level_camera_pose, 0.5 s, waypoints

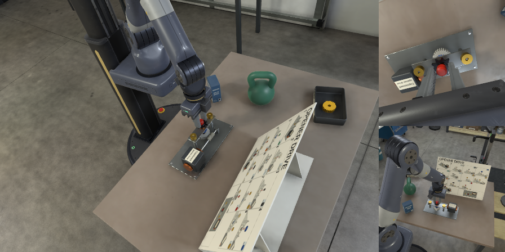R -79 704 584, 0 100 -1, 57 1 82, 28. Base. Camera 1541, -13 77 62, 99 17 0
R480676396500600499557501582028 B500500500

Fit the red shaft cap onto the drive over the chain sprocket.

R480672396500600499557501582028
